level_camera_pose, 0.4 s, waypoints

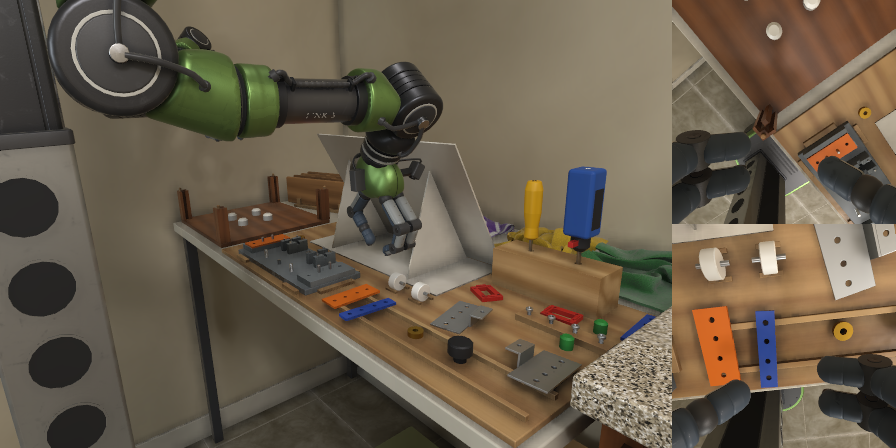R 61 238 674, 4 100 1, 56 -2 -83, 40, tips 0 -29 130, 12 28 131, -12 28 131. L -274 102 1162, 0 100 0, 99 0 -13, 40, tips 0 29 129, 12 -28 131, -12 -28 131. Base. Camera 366, -1 28 96, 100 5 0
R515559418504600501556498417040t500500500i500500500m500500500 L432525540500600500599500487040t500500500i500500500m500500500 B500500500

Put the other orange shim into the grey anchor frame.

R504578434500600502557501418040 L431525541500600500599500488040
